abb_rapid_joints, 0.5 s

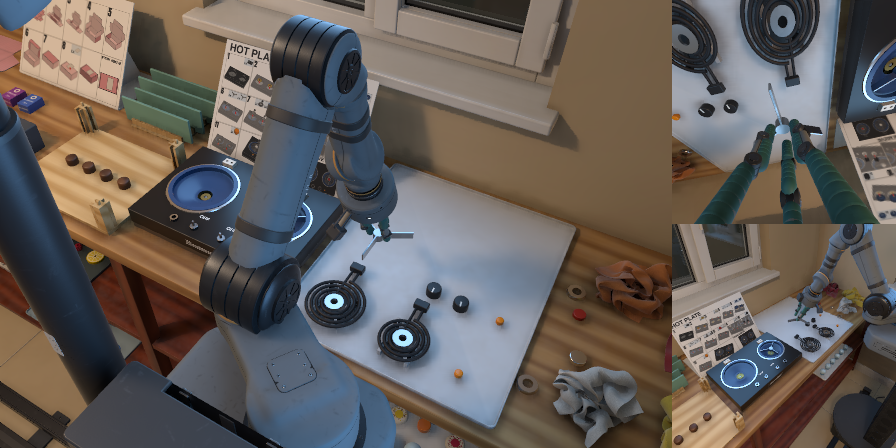R joints -57 57 28 134 -3 -8 -24, 543 128 148, 42 1 -91, -45 87 -20, 26. Torso joints 831. Base. Camera -227 -208 982, 62 35 -70, 50 -87 1
MoveAbsJ [-56.8,57.4,27.9,134.1,-2.6,-8.2,-23.6], vmax, fine, tool0;
g_MoveTo 25.9;
Set_torso [830.8];
Set_base [0.0,0.0,0.0];

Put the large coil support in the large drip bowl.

MoveAbsJ [-57.4,58.0,28.0,133.7,-1.9,-7.9,-24.5], vmax, fine, tool0;
g_MoveTo 16.5;
Set_base [-0.1,88.5,0.0];
